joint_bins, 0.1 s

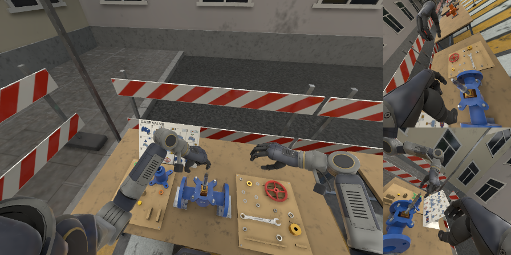R joints 70 40 -64 89 96 -79 -66, 475 -201 1124, 18 42 -89, 34 82 46, 40, tips 15 19 125, 21 74 126, 4 75 125, -12 75 122, -27 77 109. L joints 25 27 -44 96 47 -87 -38, 444 40 1055, -4 -2 -100, -36 93 0, 45, tips 15 -6 121, 15 -89 124, 6 -43 74, -10 -40 66, -21 -39 60. Torso joints 776. Base. Camera 114 12 1640, 70 12 -70, 17 -99 0

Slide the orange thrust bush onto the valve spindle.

128 128 128 128 128 128 128 107 128 128 128 128 128 128 128 128 128 128 128 128 128 128 128 136 119 132 128 119 134 134 81 128 127 126 129 133 121 128 128 128 128 128 128 128 128 128 128 128 128 128
